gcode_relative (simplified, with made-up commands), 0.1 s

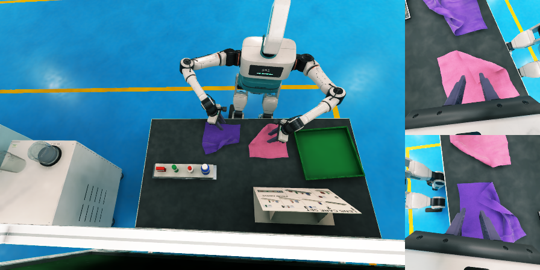R 470 -231 74, 2 34 -94, 99 -16 -4, 42. L 518 84 74, -6 -34 -94, -100 8 4, 42. Base. Camera 1115 -151 1375, -39 -14 -91, -17 98 -8

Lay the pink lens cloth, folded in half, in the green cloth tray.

M100 (base) 20.1 0.5 3.2
